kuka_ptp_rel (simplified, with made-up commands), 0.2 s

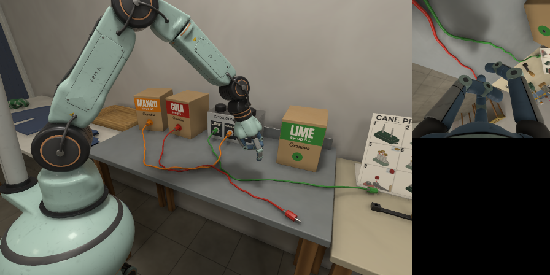R joints 38 25 106 -15 28 49, 391 -380 127, 10 -33 -94, 25 -91 34, 25, tips 0 28 102, 15 8 146, -15 8 147. Torso joints 286. Base. Camera -274 -561 532, 78 45 -44, 49 -87 -2

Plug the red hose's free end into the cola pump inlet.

PTP_REL {A1 2.92, A2 1.38, A3 -1.50, A4 -1.16, A5 1.82, A6 6.03}
